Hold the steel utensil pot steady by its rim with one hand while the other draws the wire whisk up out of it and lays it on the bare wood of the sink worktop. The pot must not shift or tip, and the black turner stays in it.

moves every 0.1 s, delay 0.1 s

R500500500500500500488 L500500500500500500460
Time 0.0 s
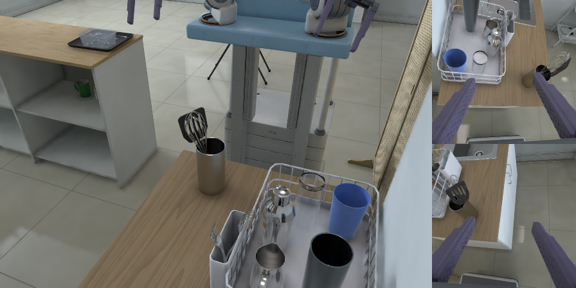C536 R446574505495573432408523532080e506483563 L567570448458573446409468527080e583484543

R503502495501498500500 L496505500501504500460
R507506486503495500500 L489512500503510499460
R513510473506490501500 L478524499505519498477
R519514461508486501500 L468534498506526498500
R523515451510483501500 L461543497506533499500
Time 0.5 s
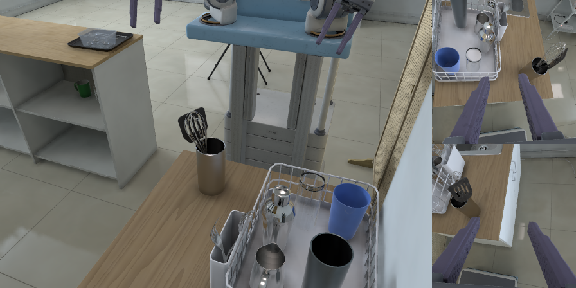C536 R449576499499576435406522526068e504483562 L563574448452576455413468538035e584483537

R526516446510482501500 L457549496506536500500
R526515443511482501500 L455551495504538501500
R526514442510482501500 L455552494502538503500
R526514442510482501500 L455551494499537504500
R526514442510481501500 L455552493497536506500
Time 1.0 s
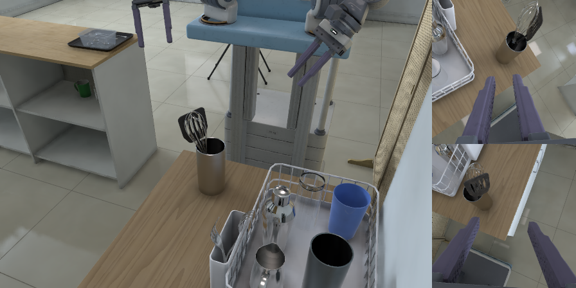C536 R459583477513585449402518504068e492483553 L545595446437577490443464574024e586487502

R526515443510481501500 L455551494494535508500
R526515443511481501500 L455551494492534510500
R526517444511481501500 L455550495489534511500
R526519446512480501500 L455548497487534513500
R525523450512478501500 L457545500485532514500
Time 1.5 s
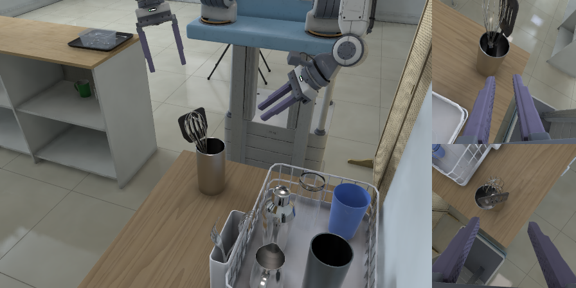C536 R470589453523592469404517480068e483490531 L526616443430570517492469595024e577506471

R524526456513478501500 L460541503485530515500
R522528465512478501500 L466534505485526515500
R519529475511480501500 L471526506487522514500
R514527485509483501500 L478519506489517511500
R510523493507486500500 L484513506492513509500
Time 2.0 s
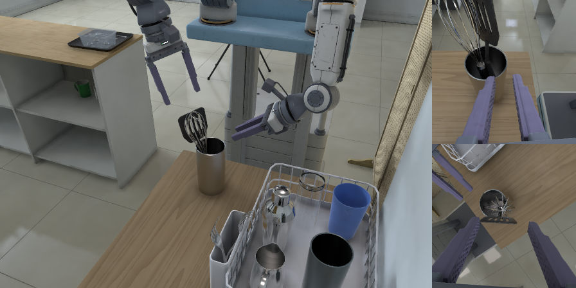C536 R480601437527596495414522455068e482506506 L511632444427560533535492593024e567527457

R506515497505491500500 L490508505494508506500
R503508499 L495504503497504503500
hold
hold
hold
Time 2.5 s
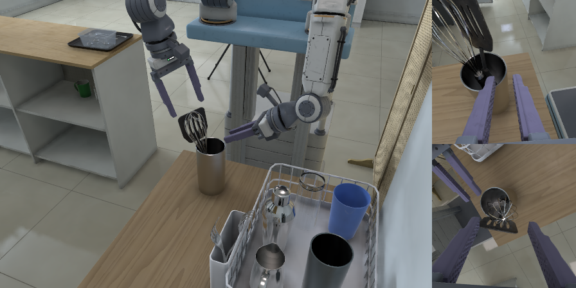C536 R482606436527596503419525447068e482514498 L507634446426557536544500590024e564533455

R502505501 L496502502
R504511501 L492505505
R507519502 L486510508
R508524502 L483512510
R509528502 L482513510
R509529502 L483512510
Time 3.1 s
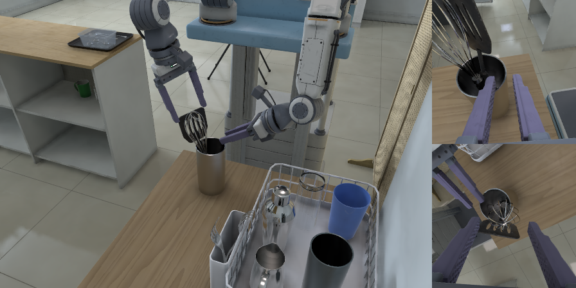C536 R484611436527596503419525447068e483515497 L503637448426558536544500590024e561534455

R508527501 L486511508
R508524501 L488509506500500500495
R506520501 L491507504
R505517501 L493505503500500500493
R503512501 L496503502
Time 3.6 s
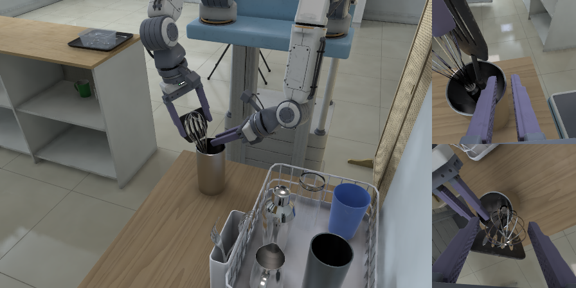C536 R487622437527596503419525447068e483519494 L497641451426557536544500590019e556538456

R502508500
hold
R501502500
hold
R500500500500500500495 L500500500500500500495
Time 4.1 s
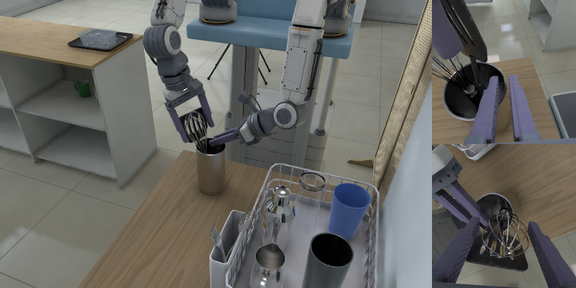C536 R488625437527596503419525447068e484521493 L496642452426557536544500590014e555539456

R500500500
hold
L501500501500500500497
hold
hold
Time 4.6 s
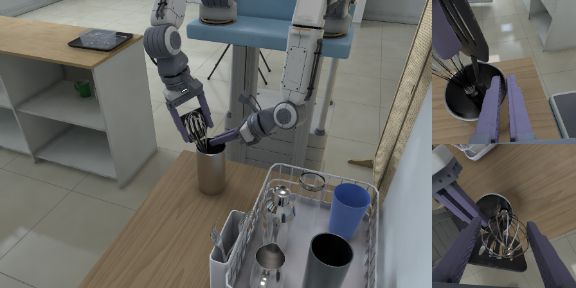C536 R488625437527596503419525447063e484521493 L496642451426557536544500590008e555539456

L500500500
R500500500500500500460
R500500500500500500460
R500500500500500500460
R500500500500500500490
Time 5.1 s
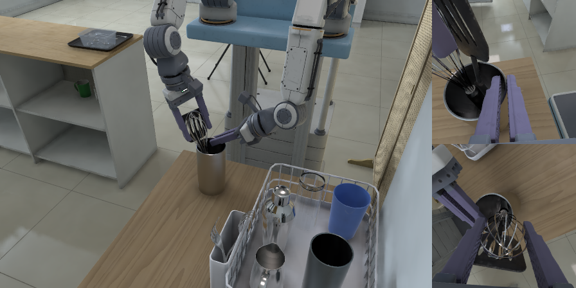C536 R488625437527596503419525447052e484521493 L496642451426557536544500590008e555539456

R500500500500500500490
R500500500500500500490
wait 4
R499495500
R498489499
R496479498
R494470496
R492459494
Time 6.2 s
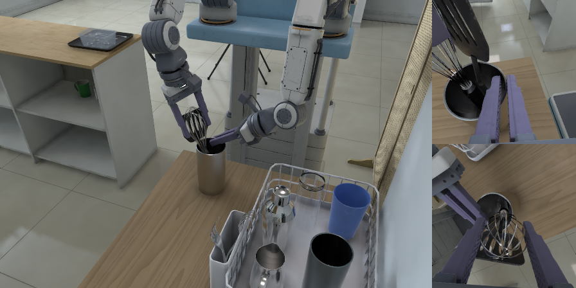C536 R487622436527596503419525447052e484520494 L496642451426558536544500590008e555539456

R491452493
R490448493
R490447494
R490447493
R492448492
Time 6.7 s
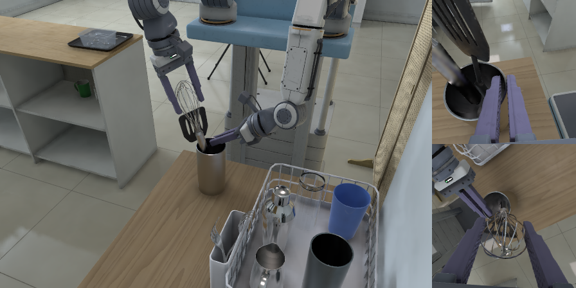C536 R483601434527596503419525447052e483514498 L496642451426558536544500590008e555539456

R493452492
R495457492
R495464494
R495472496
R496483498
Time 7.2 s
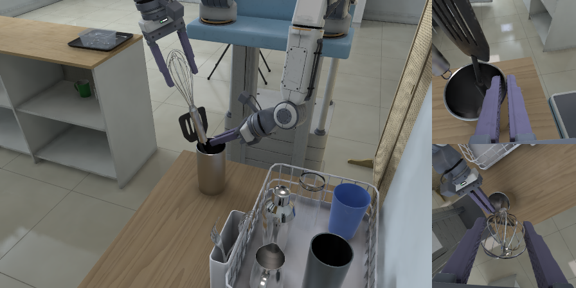C536 R480582430527596503419525447052e482513499 L496642451426558536544500590008e555539456

R498492499
R500497500
hold
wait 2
R500494496501500502500
R498490490501501504500
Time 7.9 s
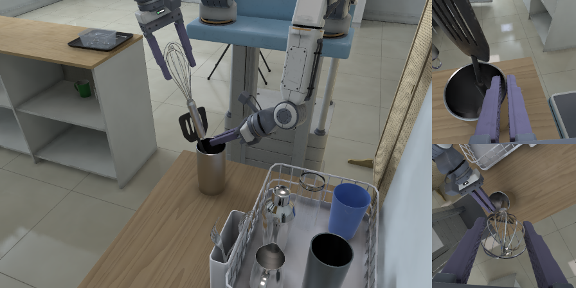C536 R480580430527596503419525447052e482513499 L496642451426558536544500590008e555539456

R494499475496504504500
R490517462489507503500
R486536454482510500500
R486547453479511498500
R486554456478510497500
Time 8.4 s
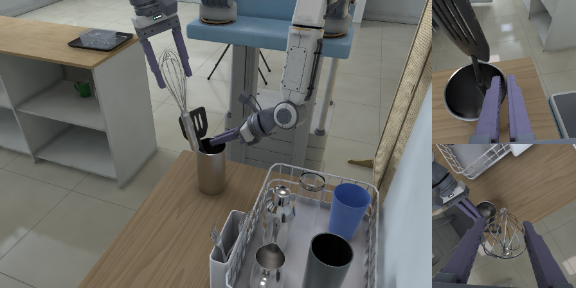C536 R477583419523597493415517451052e481519495 L496642451426558536544500590008e555539456

R487557458478510496500
R488558460477509496500
R487559462477510496500
R488556466478509497500
R489553470480509497500
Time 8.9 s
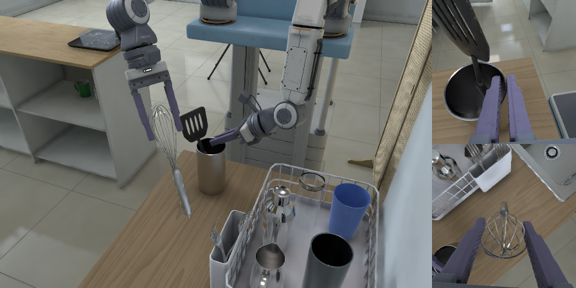C536 R472606402526588459409508459052e477524493 L496642451426558536544500590008e555539456

R490546476482508498500
R491541480484508498500
R493535483486507499500
R494532488489506499500
R494528499491504499500
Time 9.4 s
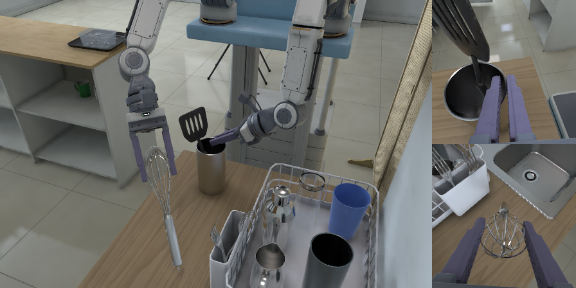C536 R469625391523573436405502469052e474536488 L496642451426558536544500590008e555539456

R493527511493503499500
R491527523494502499500
R491530529495501499500
R490534532495500499500
R491538531495500499500
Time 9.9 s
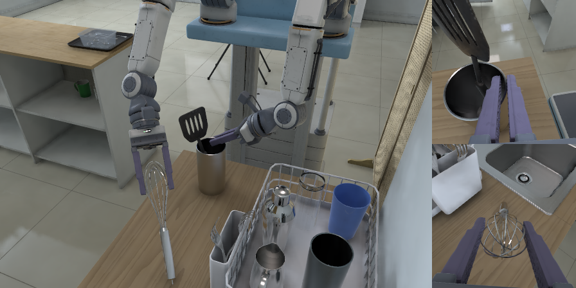C536 R466637395521566427404501473052e470541487 L496642451426558536544500590008e555539456

R492543530496500499500
R494545526496500499500
R495547521496500499500
R496548516497499499500
R497542510497500499500
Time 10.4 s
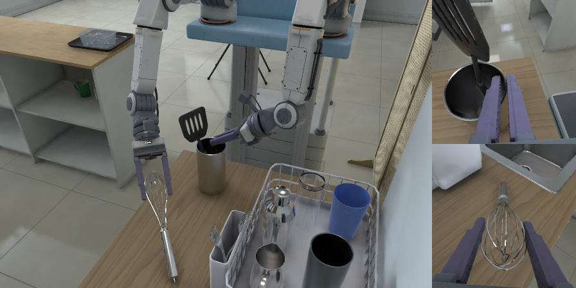C536 R462655407522559423404500473053e464552487 L496642451426558536544500590008e555539456

R499535506
R500527503
R500522501
R500517501
R500514500
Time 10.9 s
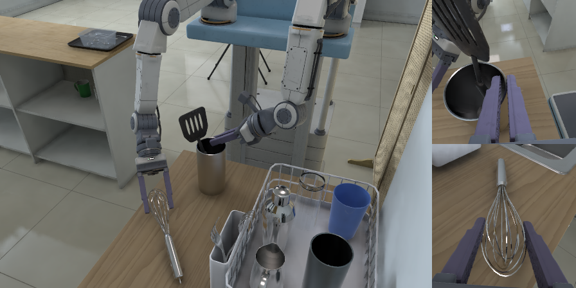C536 R462669409522557421404500473052e461566487 L496642451427558536544500590008e555539456

hold
R500504500
hold
hold
R500500500500500500500
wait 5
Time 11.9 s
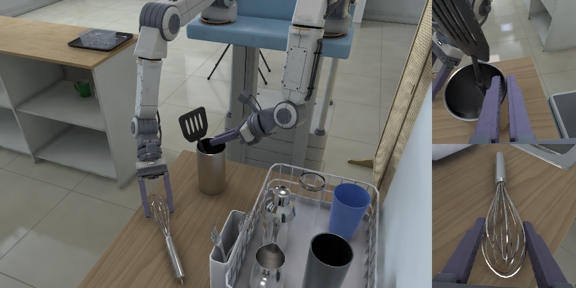C536 R462672409522557421404500473052e462569487 L496642451427558536544500590008e555539456

hold
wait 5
R500500500500500500520 L500500500500500500505
hold
hold
hold
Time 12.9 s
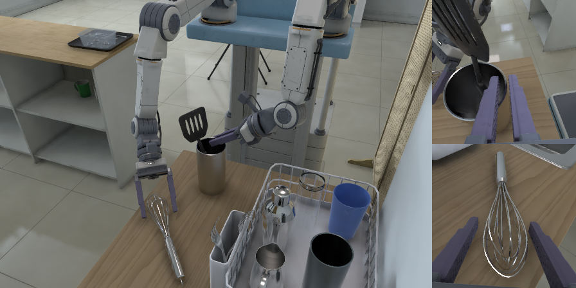C536 R462672409522557421404500473072e462569487 L496642452427558536544500590013e555539456

R500499501 L500499500500500501511
R499495506
R497488512 L501499500
R494476519 L506495497
R493465524 L513490494
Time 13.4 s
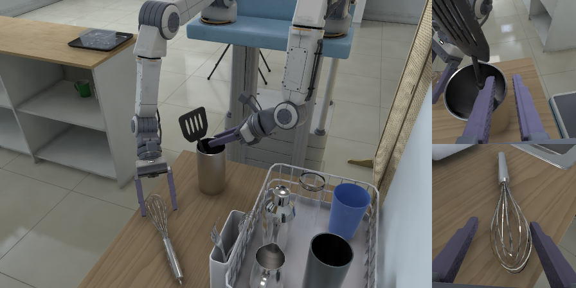C536 R461671411522557421404500473072e461567488 L496642451426557536544500590024e555539456

R493458526 L522481489
R494456525 L529474486
R494459522501499500500 L531469485
R495464518 L530466486
R496472515 L525468488
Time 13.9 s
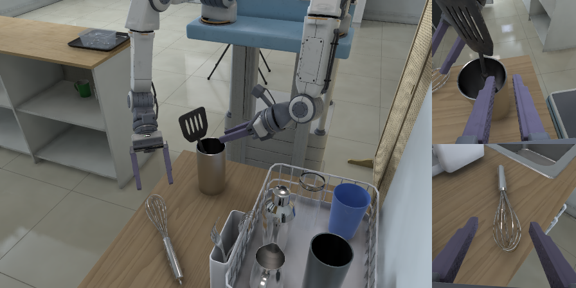C536 R458655421522557421404500473072e457549492 L505634447426557536544500590024e562532456

R497480511500500500500 L521471489500500499540
R499488507 L516477492500500499540
L512482494500500500525
L508489497
hold
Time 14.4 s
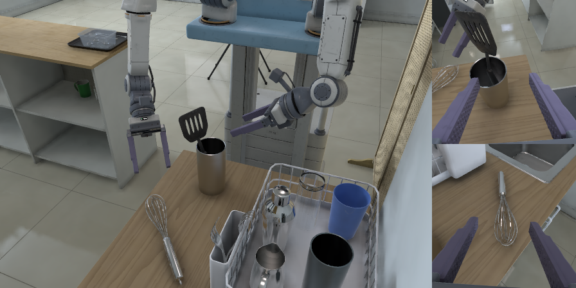C536 R457646425522557421404500473072e456540495 L514623443426558535543500590070e569524458

hold
hold
hold
hold
hold
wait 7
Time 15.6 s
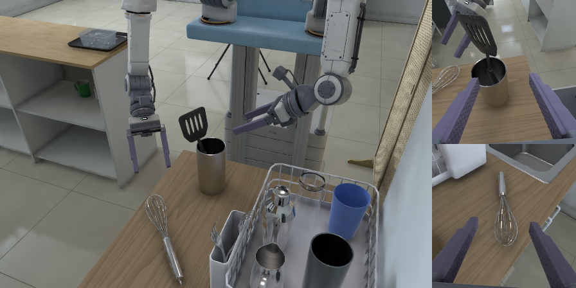C536 R457646425522557421404500473072e456540495 L515622443426557536544500590070e570523458

hold
hold
hold
